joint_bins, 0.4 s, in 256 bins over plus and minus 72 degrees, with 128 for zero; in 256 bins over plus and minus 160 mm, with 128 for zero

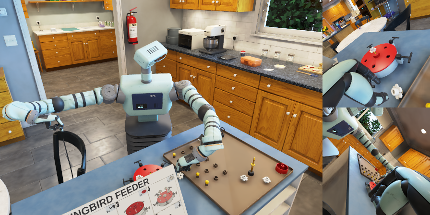R joints 57 83 -15 66 -87 135 56, 481 -411 201, 0 42 -91, -1 91 42, 0, tips 18 37 67, 15 40 105, 5 37 63. L joints 94 36 -55 35 149 -107 -21, 650 132 67, -26 -6 -96, -20 98 -1, 12, tips 12 -22 105, 13 -57 106, 5 -37 63. Torso joints 157. Base. Camera 1383 -22 752, -89 8 -45, 9 100 -1

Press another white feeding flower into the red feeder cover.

128 128 128 128 128 128 128 0 128 128 128 128 128 128 128 128 128 130 124 129 119 131 122 125 40 128 128 128 128 128 128 128 128 128 128 128 128 128
